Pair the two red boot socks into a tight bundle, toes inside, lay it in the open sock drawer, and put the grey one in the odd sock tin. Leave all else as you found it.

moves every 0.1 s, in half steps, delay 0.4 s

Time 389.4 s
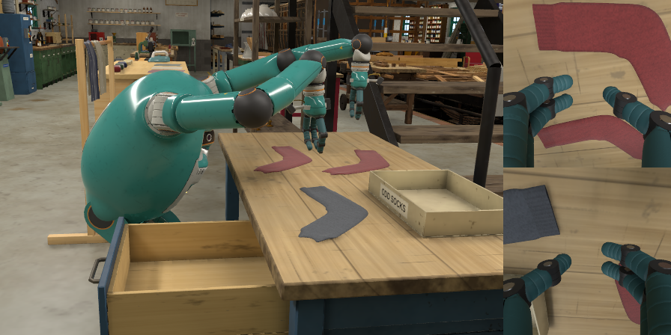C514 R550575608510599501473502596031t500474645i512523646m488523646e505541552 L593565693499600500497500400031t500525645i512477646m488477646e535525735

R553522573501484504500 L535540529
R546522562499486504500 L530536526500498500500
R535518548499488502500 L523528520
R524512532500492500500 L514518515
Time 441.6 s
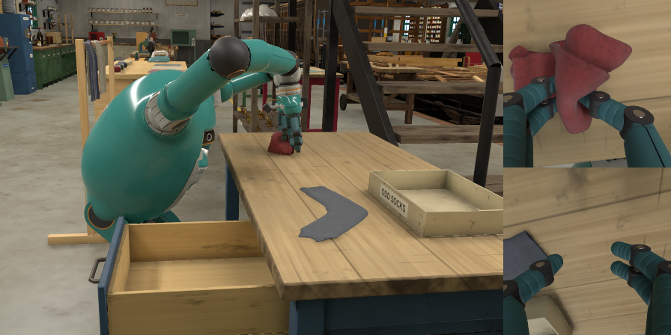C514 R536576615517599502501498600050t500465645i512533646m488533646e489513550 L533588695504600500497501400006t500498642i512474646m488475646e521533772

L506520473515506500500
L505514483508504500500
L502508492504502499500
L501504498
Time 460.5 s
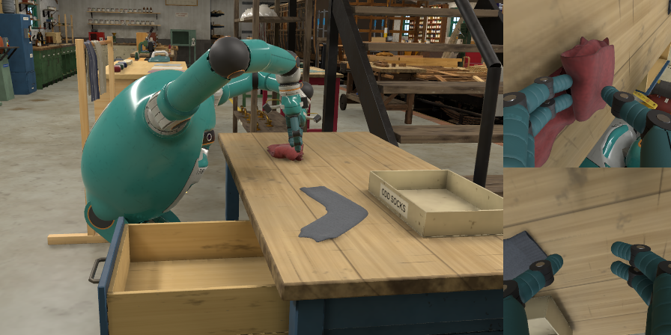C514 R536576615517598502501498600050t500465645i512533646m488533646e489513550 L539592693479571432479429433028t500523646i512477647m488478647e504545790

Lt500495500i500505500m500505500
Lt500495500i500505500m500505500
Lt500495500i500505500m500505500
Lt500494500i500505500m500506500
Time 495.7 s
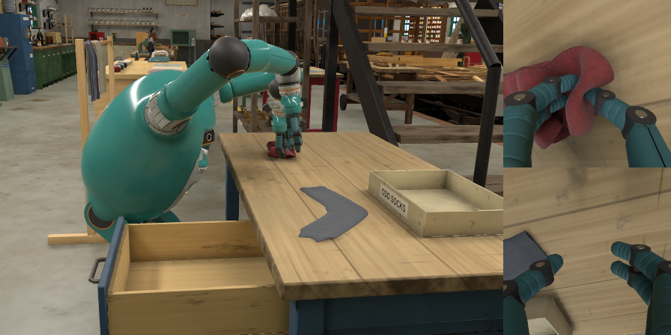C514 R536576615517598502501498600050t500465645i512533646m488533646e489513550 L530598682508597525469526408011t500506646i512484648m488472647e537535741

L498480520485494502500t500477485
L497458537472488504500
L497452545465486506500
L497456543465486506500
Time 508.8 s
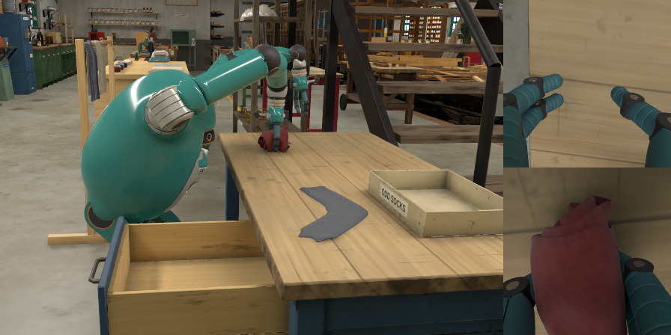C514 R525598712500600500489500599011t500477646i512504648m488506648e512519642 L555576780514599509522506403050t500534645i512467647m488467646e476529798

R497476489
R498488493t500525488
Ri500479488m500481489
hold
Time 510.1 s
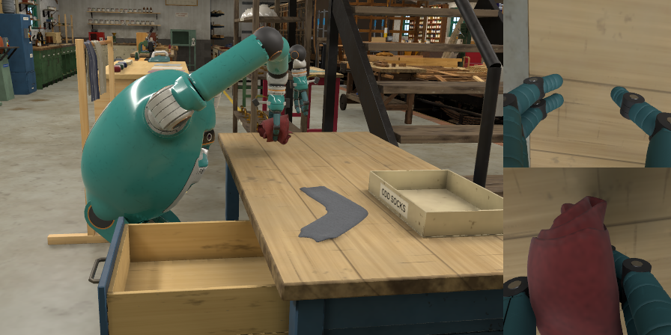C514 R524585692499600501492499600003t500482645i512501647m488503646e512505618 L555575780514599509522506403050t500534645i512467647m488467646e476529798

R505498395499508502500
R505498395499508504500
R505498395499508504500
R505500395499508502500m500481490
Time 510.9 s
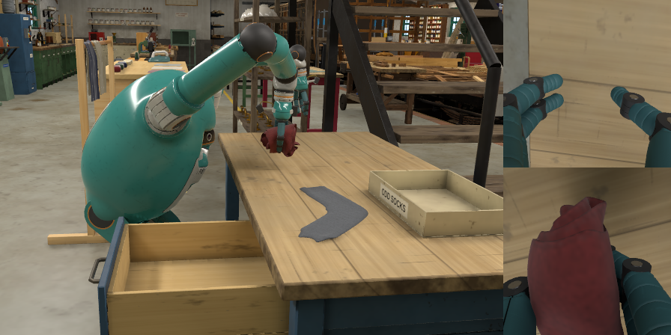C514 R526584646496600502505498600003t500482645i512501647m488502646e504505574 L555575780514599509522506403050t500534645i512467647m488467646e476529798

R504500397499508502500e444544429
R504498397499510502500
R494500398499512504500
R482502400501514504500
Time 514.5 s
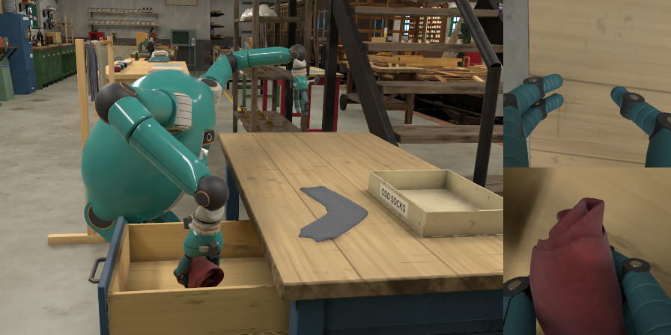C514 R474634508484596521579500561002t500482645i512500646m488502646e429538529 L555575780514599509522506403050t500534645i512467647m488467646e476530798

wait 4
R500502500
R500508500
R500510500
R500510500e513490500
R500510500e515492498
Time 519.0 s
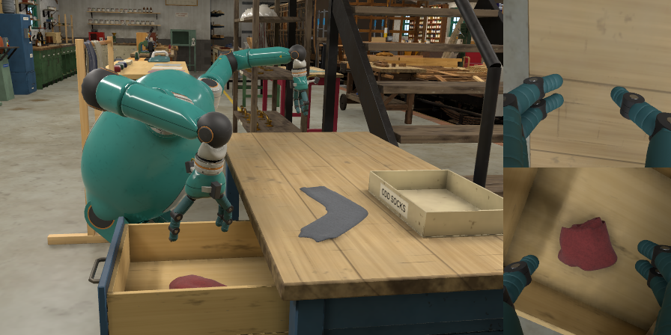C514 R475599509485597520579500561104t500439646i512560647m488561647e420531533 L555576780514599509522506403050t500534645i512467647m488467646e476529798

hold
hold
R506500502500498500500t500501500
R537488516499490498500t500509500i500491500m500491500
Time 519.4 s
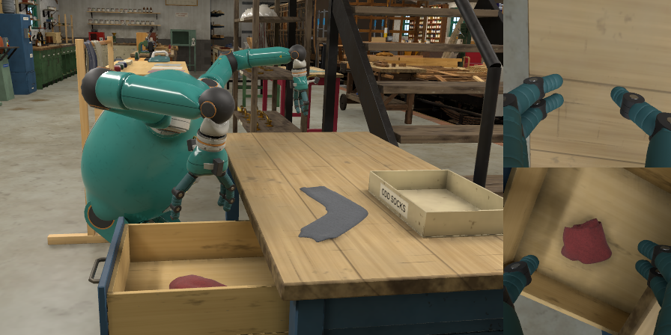C514 R476589509485597521580500561105t500439646i512561647m488561647e420530534 L555575780514599509522506403050t500534645i512467647m488467646e476530798

R572478530497482495500t500512500i500488500m500488500
R586474539495480494500i500488500m500488500
R588476540496478493500t500506500i500488500m500488500
R587480537496478493500t500504500i500488500m500488500
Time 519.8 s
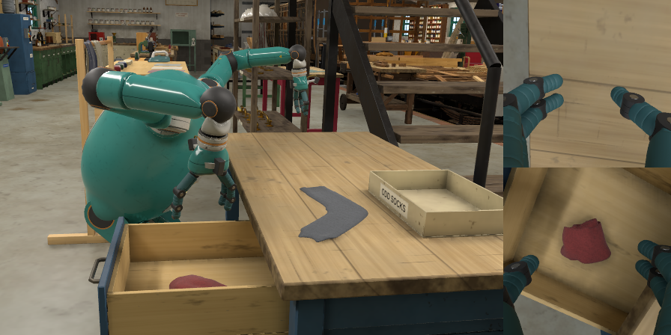C514 R477589509484597520579500562104t500439646i512560647m488561647e421530533 L555575780514599509522506403050t500534645i512467647m488467646e476530798

R587486537496478493500t500504500i500488500m500488500
R589494538498478493500t500506500i500488500m500488500
R590498540498478493500t500508500i500488500m500488500
R590500540496478493500t500509500i500490500m500489500
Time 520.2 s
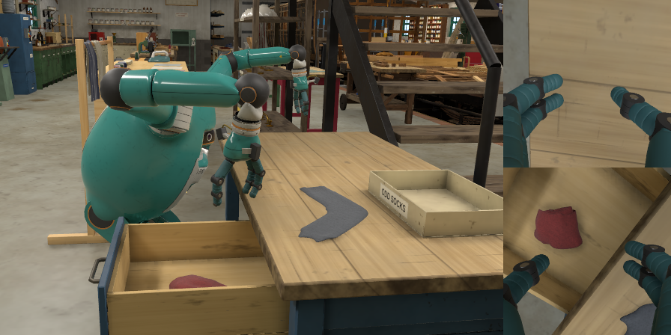C514 R496583517486598515567498574077t500451646i512545647m488545647e431530530 L555575780514599509522506403050t500534645i512467647m488467646e476530798

R588502540496478493500t500511500i500495500m500495500
R588502540496478493500t500512500i500496500m500496500
R591500538496478493500t500502499i500497499m500497499e580506512
R591502538496476493500t500509498i500490498m500490498e578502518
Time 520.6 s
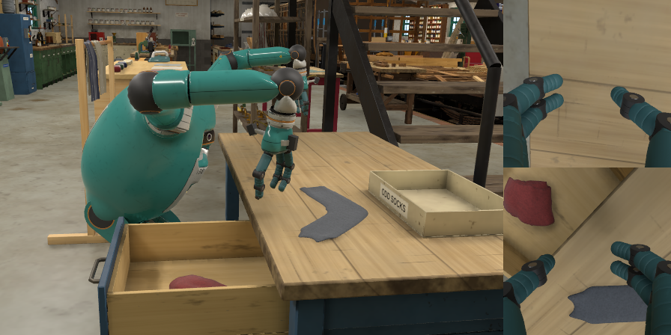C514 R516582526489599510554497584056t500458646i512531647m488531647e447532528 L555575780514599509522506403050t500534645i512467647m488467646e476530798

R591500538496476493500t500503500i500499500m500499500
R589502538496478493500t500511498i500495499m500495499
R588502540496478493500t500501501i500504501m500504501
R583500536496478493500
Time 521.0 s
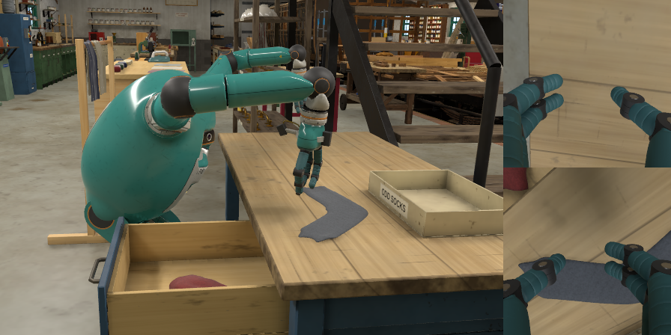C514 R536582534492600506539498592041t500468645i512526646m488526646e464534530 L555575780514599509522506403050t500534645i512467647m488467646e476530798

R574500533496482493500
R555500525496486493500
R537500516497490495500
R517500505
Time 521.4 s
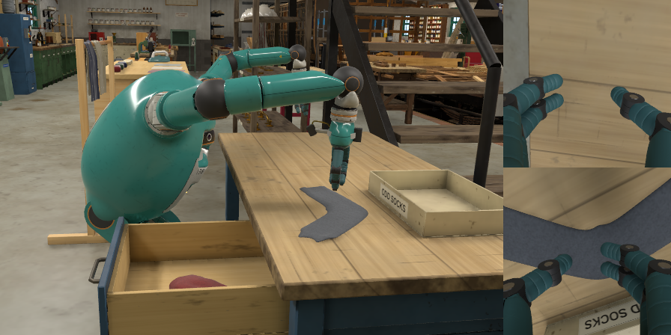C514 R556582543496600502522499598031t500475645i512523646m488523646e482535536 L555575780514599509522506403050t500534645i512467647m488467646e476530798

hold
R500502500
hold
R500500500
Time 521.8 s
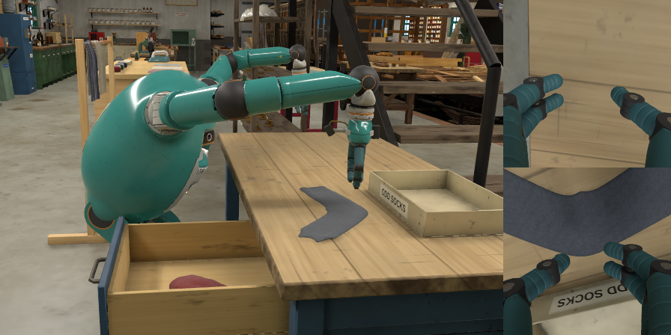C514 R567582547500600500512500599035t500473646i512525647m488525647e493536542 L555575780514599509522506403050t500534645i512467647m488467646e476530798

hold
R497518495
R491552489
R488570486
R490566486500502500500
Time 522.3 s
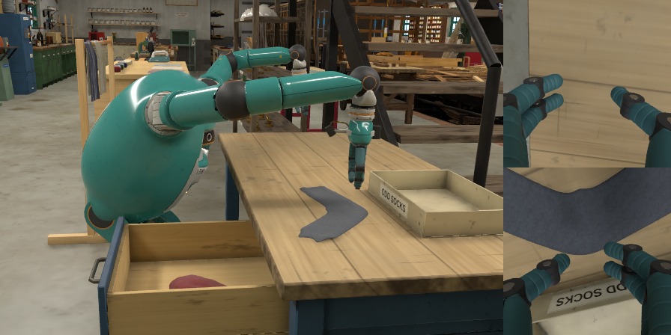C514 R567582547500600500513500599035t500473646i512526647m488525647e493536542 L555575780514599509522506403050t500534645i512467647m488467646e476530798

R494548492
R499530498
R500514500
hold
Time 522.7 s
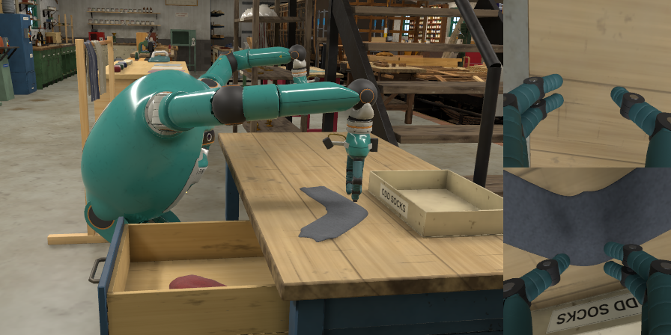C514 R565592546500600500513500599035t500473646i512526647m488525647e491540540 L555575780514599509522506403050t500534645i512467647m488467646e476530798

Rm500501500
Ri500501500
hold
Rt500505500i500496500m500496500
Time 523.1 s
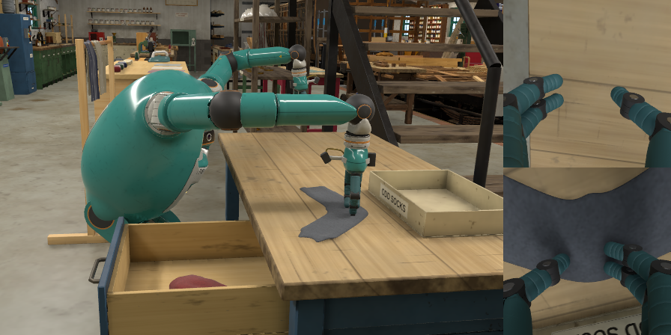C514 R565598544500600500514500599035t500473646i512525646m488525646e490542539 L555575780515599509522506403050t500534645i512467647m488467646e476530798

R500506500
Rt500505500m500496500
Rt500505500i500496500m500496500
Rt500505500i500496500m500496500
Rt500505500i500496500m500496500
Rt500505500i500496500m500496500
Rt500505500i500496500m500496500
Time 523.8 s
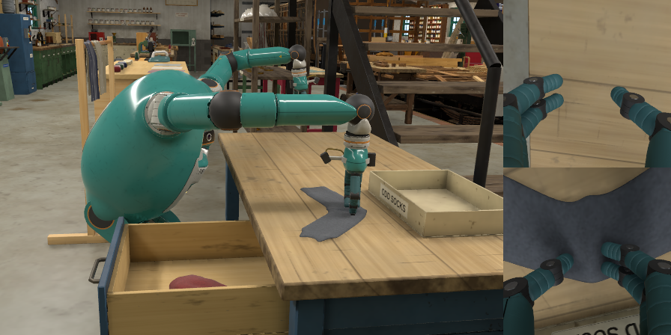C514 R565598544501600500514500599028t500477646i512522646m488522646e490542539 L555575780514599509522506403050t500534645i512467647m488467646e476530798

Rt500505500i500496500m500496500
Rt500505500i500496500m500496500
Rt500505500i500496500m500496500
Rt500505500i500496500m500496500
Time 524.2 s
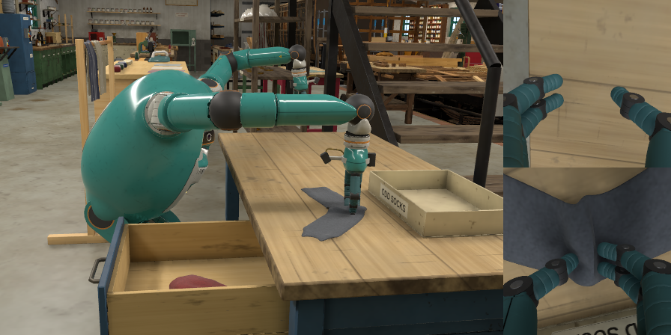C514 R565598544501600500514500599018t500483645i512518646m488518646e490542539 L555575780514599509522506403050t500534645i512467647m488467646e476530798

Rt500504500i500496500m500496500
Rt500504500i500496500m500496500
Rt500504500i500496500m500496500
Rt500504500i500496500m500496500
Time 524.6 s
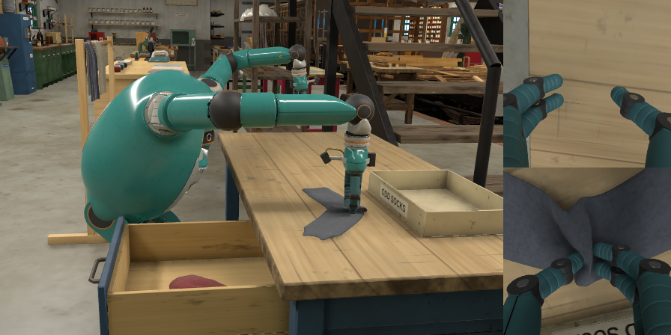C514 R565598544501600500514500599008t500489645i512514646m488514646e490542539 L555575780514599509522506403050t500534645i512467647m488467646e476530798

Rt500502500i500496500m500495500
Rt500499500i500495500m500495500
Ri500494500m500494500
Ri500494499m500493499
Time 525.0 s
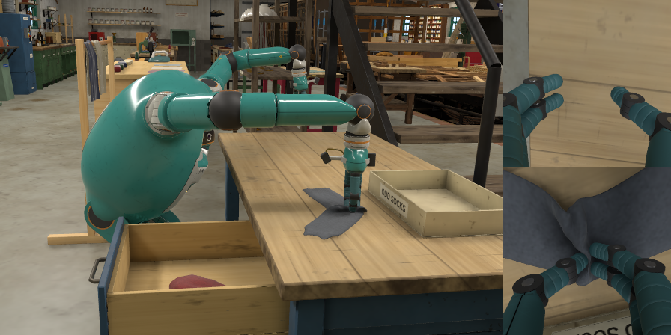C514 R565598544501600500514500599001t500492645i512510646m488510646e490542539 L555575780514599509522506403050t500534645i512467647m488467646e476530798

Ri500493499m500493499
Ri500493499m500497499
Rt500503499i500498499m500497499
Rt500513494i500491495m500490495
Rt500522488i500484491m500482491
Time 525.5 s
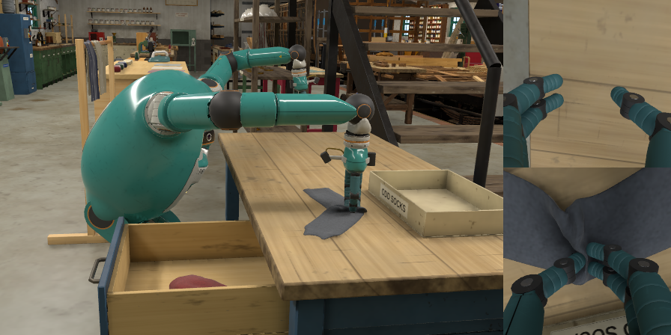C514 R565598545501600500513500599000t500490646i512507647m488507648e490542539 L555576781514599509522506403050t500534645i512467647m488467646e476530798

Rt500528483i500479488m500477487
Rt500527484m500478488
hold
R498486499497500495500
R498450499495500484500
R498420501493500475500i500480490e457464483
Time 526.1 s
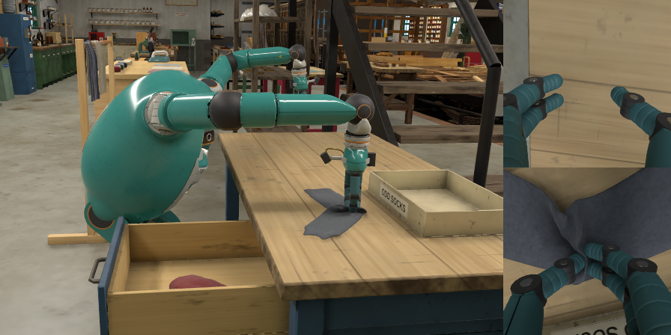C514 R565598544501600500514500599000t500491645i512505646m488505647e490542539 L555575780514599509522506403050t500534645i512467647m488467646e476530798

R498416501493500475500e460466486
R498430501494500479500e466474489
R499454502496500486500
R500474500498500493500
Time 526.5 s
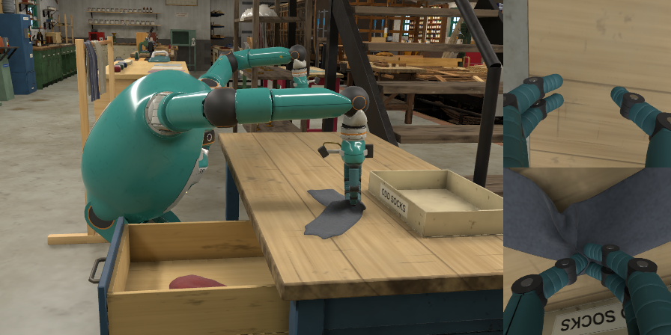C514 R565591544509600497514502599000t500492645i512505646m488504646e487540537 L555576780514599509522506403050t500534645i512467647m488467646e476530798

R500488500499500498500
hold
hold
hold
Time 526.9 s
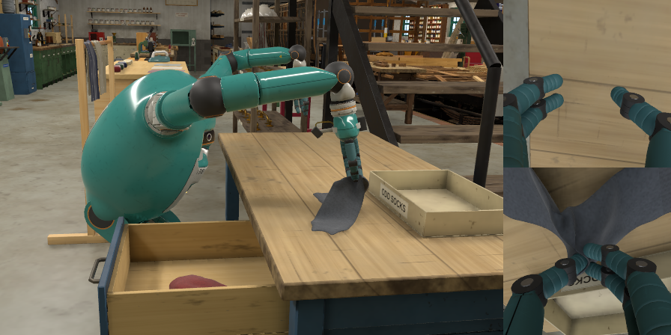C514 R565579544522597493514504599000t500492645i512504646m488504646e480534535 L555576780514599509522506403050t500534645i512467647m488467646e476530798

R510458507496500486500
R519414512490500470500
R521396515488500465500
R523400515488500465500
R526404516489498467500
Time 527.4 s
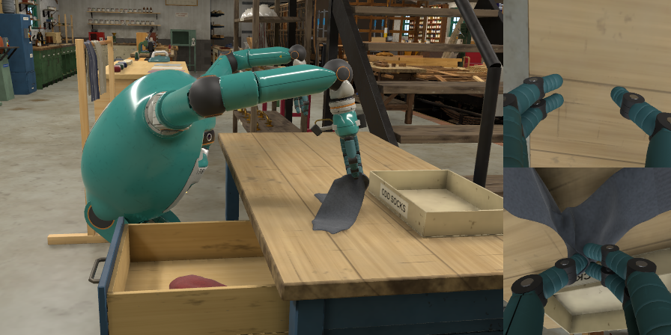C514 R565577544523597492514504599000t500492645i512504646m488504646e479534535 L555575780514599509522506403050t500534645i512467647m488467646e476530798

R530410520491498468500
R540426525492500472500
R551446530492500479500
R564464536495500484500e544488526
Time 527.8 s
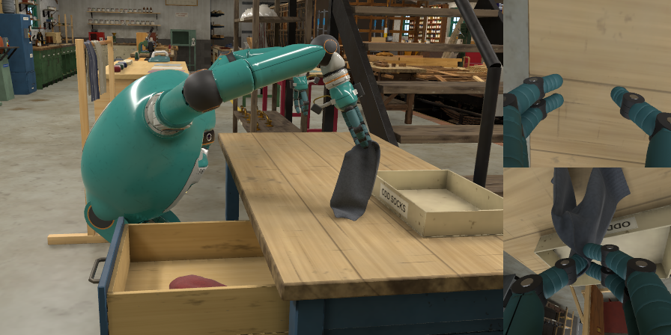C514 R569559547542589486516508598000t500492645i512504646m488504646e476530534 L555575780514599509522506403050t500534645i512467647m488467646e476530798

R571478541496500486500e555488533
R575486542497500489500e559492539
R575488542497500491500
R575486542495500490500
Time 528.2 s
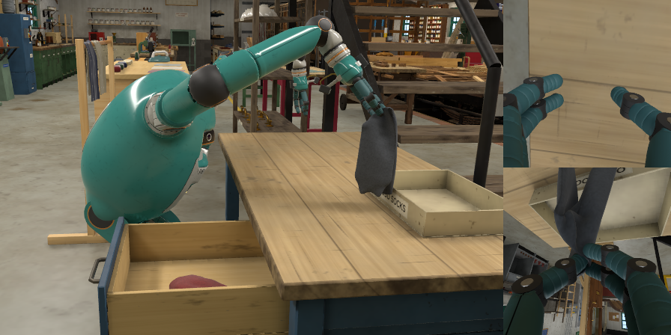C514 R579540552562576480517512598000t500492645i512504646m488504646e481528537 L555575780514599509522506403050t500534645i512467647m488467646e476530798

R573488541497500489500
R563500534499500491500
R549514525
R530536511499500502500
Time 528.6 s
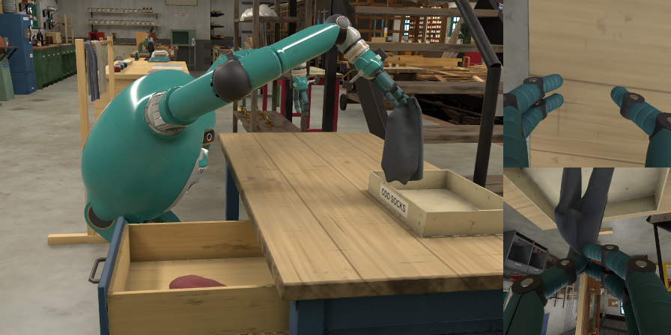C514 R595536561568570478518513597000t500492645i512504646m488504646e493526546 L555576780514599509522506403050t500534645i512467647m488467646e476530798

R515554500501500504500
R507564492502500507500
R503568484503500509500
R503566476504500507500
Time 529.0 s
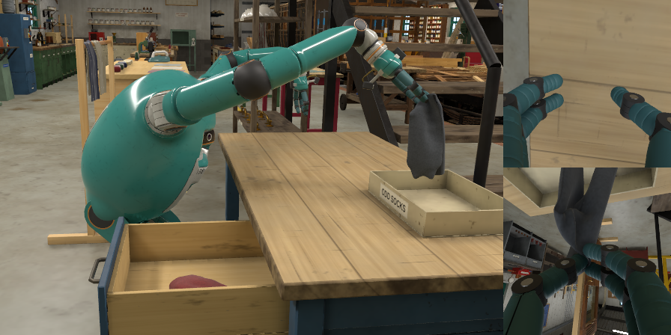C514 R609535569572566477519513597000t500492645i512504646m488504646e504526555 L555575780514599509522506403050t500534645i512467647m488467646e476530798

R504564468502500507500
R506562460e494522486
R508562452501500504500e491516487
R508562448503500505500e495524488
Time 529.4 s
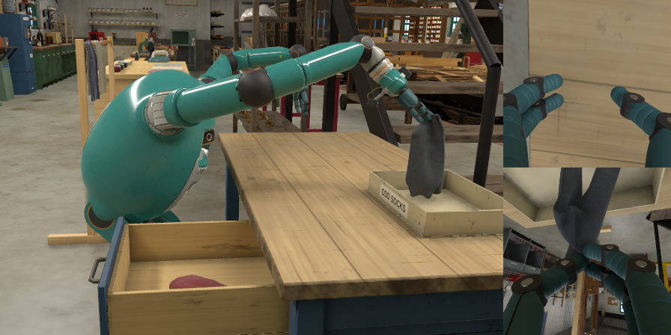C514 R611549567568570478519513597000t500492645i512504646m488504646e505531555 L555575780514599509522506403050t500534645i512467647m488467646e476530798

R507560450e497524489
R507560450501500502500e497524491
R507560450501500502500
R508560448501500504500
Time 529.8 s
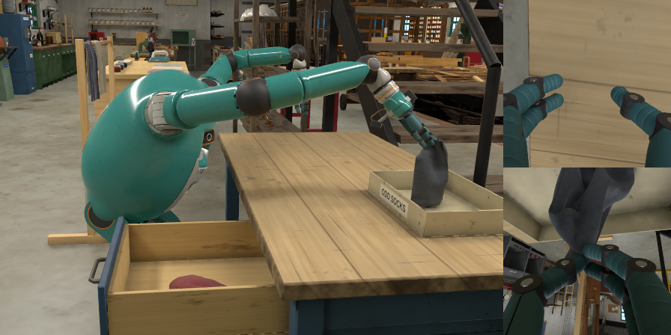C514 R612561560565573478518513597000t500492645i512504646m488504646e504536552 L555575780514599509522506403050t500534645i512467647m488467646e476529798

R507560450
R506558452501500502500
R505552456501500502500
R506538466499500502500
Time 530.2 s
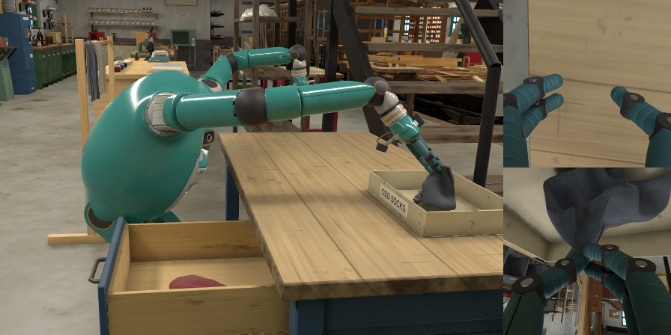C514 R614576548563575480518512598000t500492645i512504646m488504646e504542550 L555576780514599509522506403050t500534645i512467647m488467646e476530798

R505526478
R501512490
hold
hold
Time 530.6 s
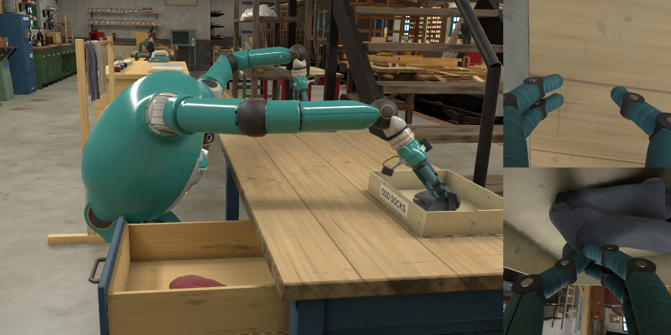C514 R616589537561577481517511598000t500492645i512504646m488504646e505548550 L555575780514599509522506403050t500534645i512467647m488467646e476530798

R500500500
Rt500521488i500485492m500484491
Rt500501496i500504498m500503498
Rt500478501i500520501m500520501
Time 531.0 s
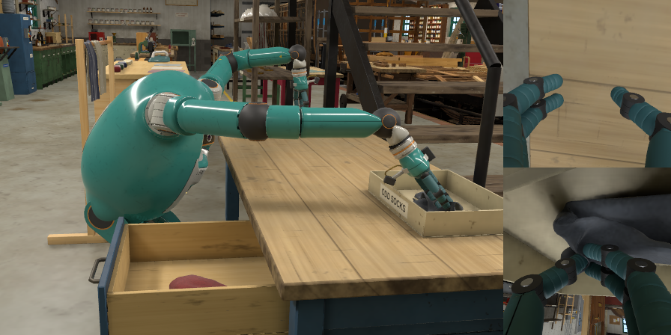C514 R616592534561577480517512598000t500492645i512504646m488504646e506550551 L555575780514599509522506403050t500534645i512467647m488467646e476530798

Rt500474501i500527501m500527501
Rt500470501i500527501m500525501
Rt500484500i500520500m500520500
Rt500493500i500511500
Rm500506500
hold
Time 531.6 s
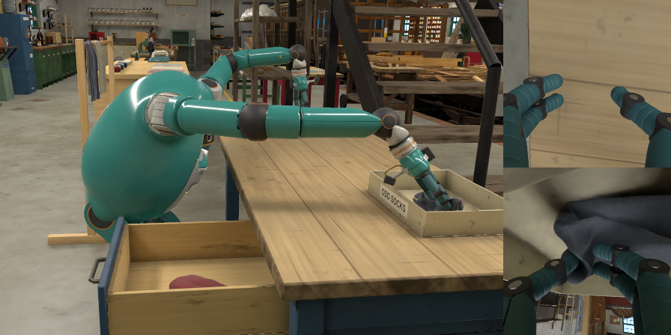C514 R616592534561577480517512598025t500476645i512519647m488519647e506550551 L555575780514599509522506403050t500534645i512467647m488467646e476530798

hold
R492486506501500502500
R480458519501500504500
R470438529501500504500
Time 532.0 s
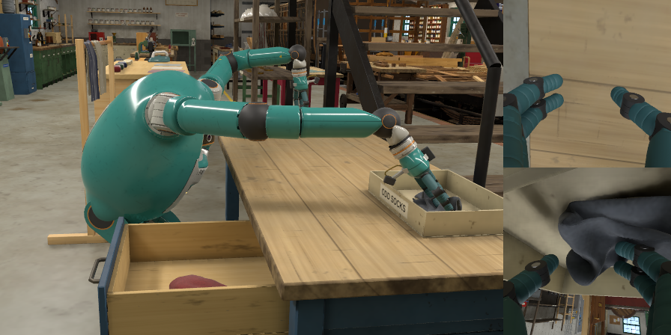C514 R616592534561577480517512598059t500461645i512537647m488537647e506550551 L555575780514599509522506403050t500534645i512467647m488467646e476530798

R465434531503500505500
R461438532503500505500
R454446534502500507500
R444456539503500509500
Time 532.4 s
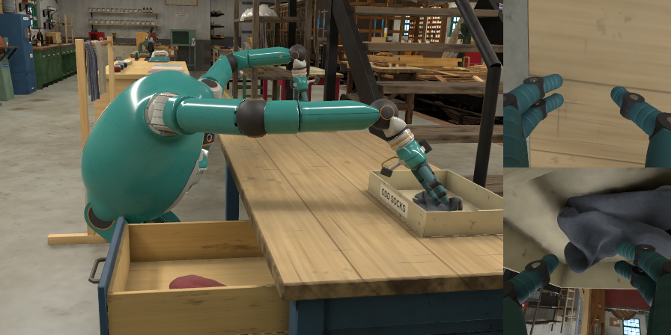C514 R614588536560578480517512598060t500461645i512538647m488537647e505547550 L555576780514599509522506403050t500534645i512467647m488467646e476530798

R429468547505500512500
R418478550504500514500
R413484553505500516500
R410484554506500514500e460478479
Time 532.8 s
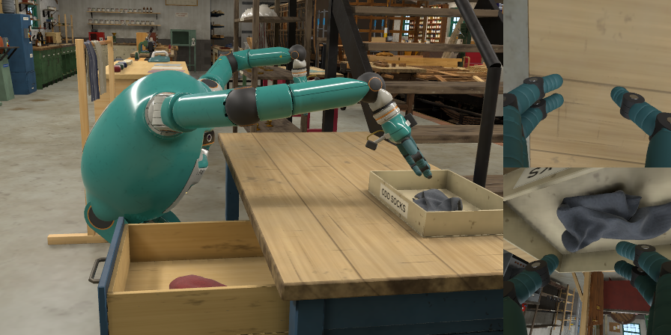C514 R603574544556581482517511598060t500461645i512538647m488537647e499540546 L555576780514599509522506403050t500534645i512467647m488467646e476530798

R411484552506500514500e460478481
R413486551505500516500e470480489
R418488550505500516500
R431488542505500512500
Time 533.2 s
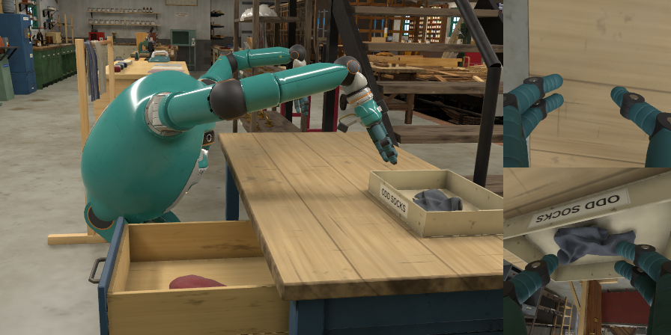C514 R588569554549586484516510598060t500461645i512538647m488537647e490536540 L555575780514599509522506403050t500534645i512467647m488467646e476530798

R451492531503500509500
R472498517
R489500507
hold
